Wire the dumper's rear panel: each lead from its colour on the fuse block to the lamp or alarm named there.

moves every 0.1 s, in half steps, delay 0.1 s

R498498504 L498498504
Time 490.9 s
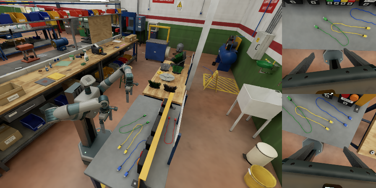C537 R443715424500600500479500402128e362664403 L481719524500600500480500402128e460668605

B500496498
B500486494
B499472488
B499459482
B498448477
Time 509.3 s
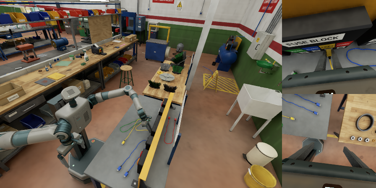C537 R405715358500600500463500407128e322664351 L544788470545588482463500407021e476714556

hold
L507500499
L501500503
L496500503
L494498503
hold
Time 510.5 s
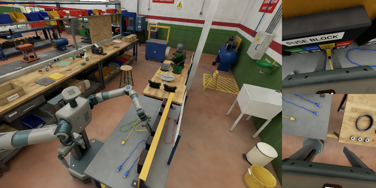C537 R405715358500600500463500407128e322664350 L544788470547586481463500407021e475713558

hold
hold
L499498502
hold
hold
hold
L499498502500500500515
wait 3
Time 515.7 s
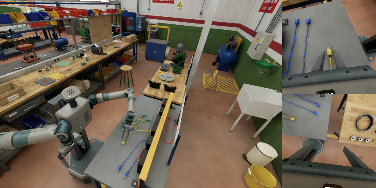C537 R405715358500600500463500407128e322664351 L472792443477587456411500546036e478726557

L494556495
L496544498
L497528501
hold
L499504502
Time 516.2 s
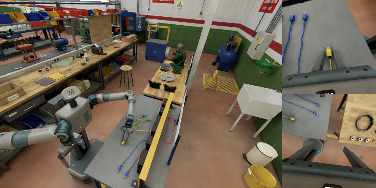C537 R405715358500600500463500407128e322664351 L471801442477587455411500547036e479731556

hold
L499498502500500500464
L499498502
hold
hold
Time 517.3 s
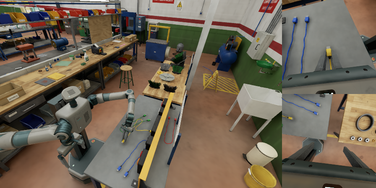C537 R405715358500600500463500407128e322664351 L472789443478587455411501545021e478725558

L549412571499478502500e477460569
L565434595499468502500
L576458610499462502500
L579478616500458500500
L581490617501456498500e459502600
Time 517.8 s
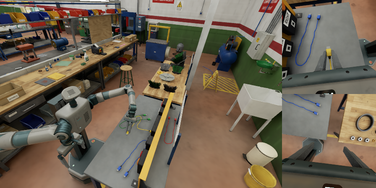C537 R405715358500600500463500407128e322664350 L487778463489586450402500522021e471720577

L581496617501454498500e456504597
L583498618502454501500e456504588
L583498618502454501500e455506580
L584498619502454501500e457510572
L583498618501452498500e455508569
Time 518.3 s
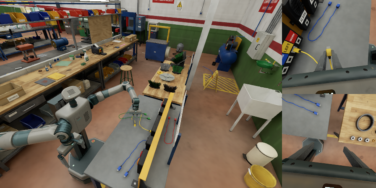C537 R405715358500600500463500407128e322664350 L502778485504586450400500492021e462722596

L583496618501452498500
L583498618501452498500
L584498619500452500500
L584498619502452501500e467508541
L584498619502452501500e471504534
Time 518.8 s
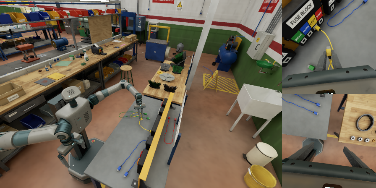C537 R405715358500600500463500407128e322664351 L520778510521586454409499458021e453724608

L584496619503452499500e477504526
L583498618501454498500e478506525
L583496621501452498500e484506518
L583498621500452500500e490500511
L584496619500452500500
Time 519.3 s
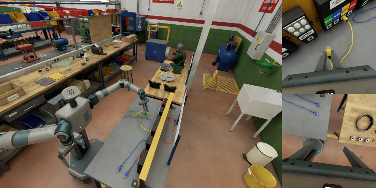C537 R405715358500600500463500407128e322664350 L538777535535586463428499430021e449725613

L584498619503452499500
L584500619503454499500
L586502615503456499500
L591508611501462498500
L595518599501470498500e537498460
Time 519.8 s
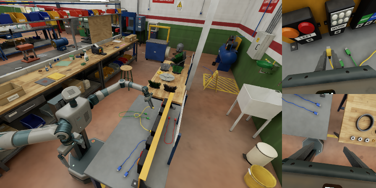C537 R405715358500600500463500407128e322664351 L559778562544587477456499410021e450726611

L591534575501480498500
L585542549501488498500
L566544521
L546536504
L523522494
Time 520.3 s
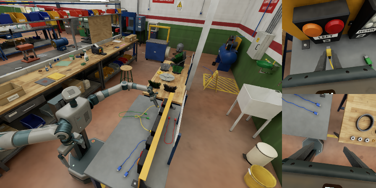C537 R406715358500600500463500407128e322664351 L573786570546587481463499407021e459728602

L510512494
hold
L500502496
hold
hold
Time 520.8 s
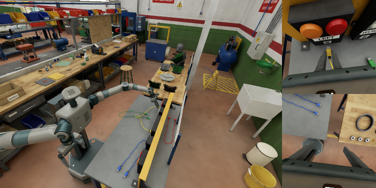C537 R405715358500600500463500407128e322664351 L575789570546587481463499407021e460729600

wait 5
L496496498
hold
hold
L496496498
hold
hold
L508494497
L519492494503500499500
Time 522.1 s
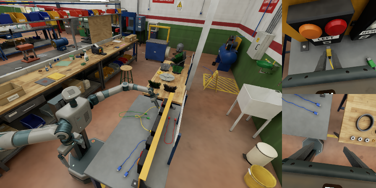C537 R405715358500600500463500407128e322664351 L575788569546586481463499407021e460729600

L522492493
L520494492
L514496494
L512496495
L513496493
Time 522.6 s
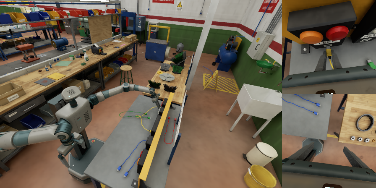C537 R405715358500600500463500407128e322664351 L579788568546587482463500407021e464729594

L515496492
L519496490
L522496489
L522496489
L522496489
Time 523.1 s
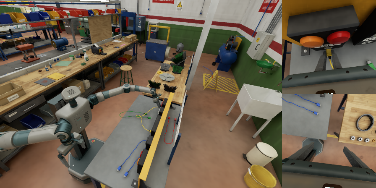C537 R405715358500600500463500407128e322664351 L582788567545588482463500407021e467730588

hold
L513496493
L506496497
L498496499498500495500
L495496502
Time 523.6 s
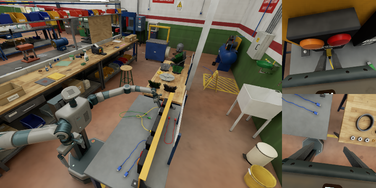C537 R405715358500600500463500407128e322664351 L583788567545588483463500407021e468730588

L493496501
hold
hold
hold
L494496499500500500515
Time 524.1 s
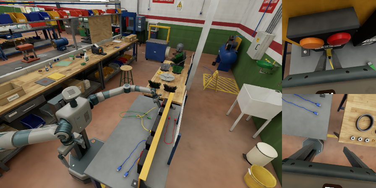C537 R405715358500600500463500407128e322664351 L583788567547587482463501407021e466730590

hold
L494496499
hold
L496494500
L489480503
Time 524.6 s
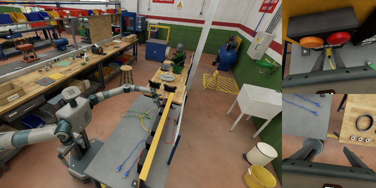C537 R405715358500600500463500407128e322664351 L582788567546587482463500407036e466730591

L477462506e485478519
L456444502
L434436488500498500500
L413442468500496500500
L400456445500492500500
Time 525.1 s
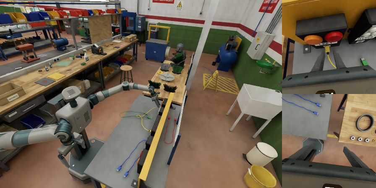C537 R405715358500600500463500407128e322664350 L573778566547587483465501406036e459724600

L395474429499490502500
L394488417497490501500e462488541
L396500414499490502500e474492527
L396508409499490502500e482490518
L401518409499490502500e492492507
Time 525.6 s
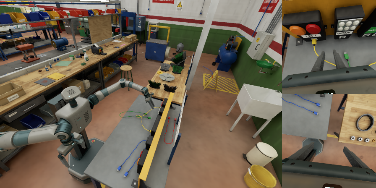C537 R405715358500600500463500407128e322664351 L550776548549586487473501404036e451722610

L408528409499490502500e502494496
L429544415499492502500
L454556428499494502500
L483556450
L501546473
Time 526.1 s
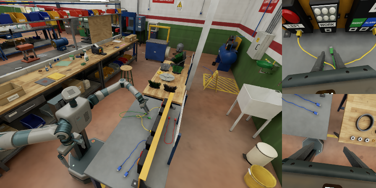C537 R405715358500600500463500407128e322664351 L539786533549587489478500403036e453722608

L506528489
L505514496
hold
hold
hold
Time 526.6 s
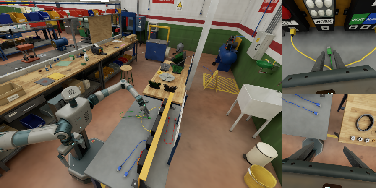C537 R405715358500600500463500407128e322664351 L540789532549587489477500403036e454723606

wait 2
L508510497500496500500
L518524496500494500500
L521544495500492500500
L515554497501494498500
L508554497
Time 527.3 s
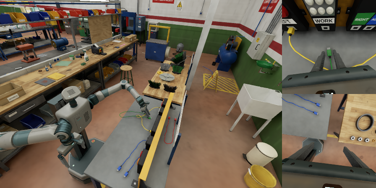C537 R405715358500600500463500407128e322664351 L543795531549587491481500402036e457725603

L503544499
L500526500498498499500e506504492
L497514501
hold
L497500501500500500500
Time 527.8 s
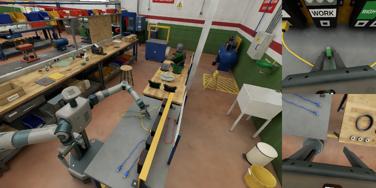C537 R405715358500600500463500407128e322664351 L544801531549586491482500402036e458727603

hold
L497498501500500500464
hold
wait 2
L498494499
L498478499
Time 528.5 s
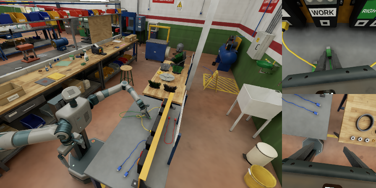C537 R405715358500600500463500407128e322664351 L544801531549587491482500402021e458727603

L498458499
L497432496500504500500
L496412491500506500500
L492400469500510500500
L486400445500514500500e512458473
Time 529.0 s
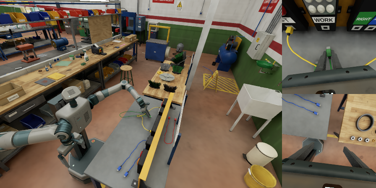C537 R405715358500600500463500407128e322664351 L543788530549586489479499402021e457723603

L481422416502518501500e523458456
L479450394502520501500e533464441
L484484381500518500500e543478428
L495510380500518500500e545490422
L514534401498514499500e544504426
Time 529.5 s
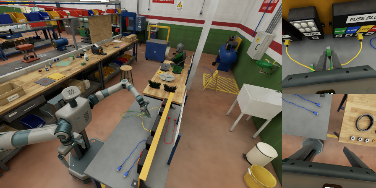C537 R405715358500600500463500407128e322664350 L540779509547587484467500406021e463716592

L527546426
L531546458498504499500
L528534476
L516520490
L509510496
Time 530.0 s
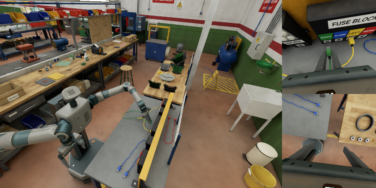C537 R405715358500600500463500407128e322664351 L546787499546587482463500407021e469719582

L503504499
hold
hold
hold
hold
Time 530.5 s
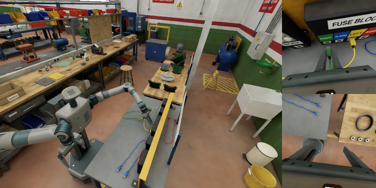C537 R405715358500600500463500407128e322664351 L547788498547587481463500407021e469719582

hold
hold
hold
hold
L499498502
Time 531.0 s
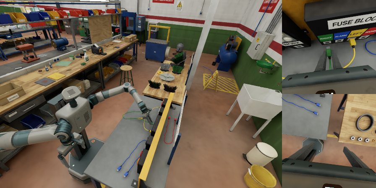C537 R405715358500600500463500407128e322664351 L547788498547587481463500407021e469719582

hold
hold
L510498498
L520498497
L523498494
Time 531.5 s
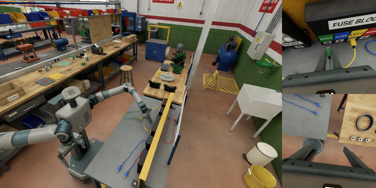C537 R405715358500600500463500407128e322664351 L548788498546587481463500407021e469720581

L519498494
L514498496
L513496498
L514498496
L515498492
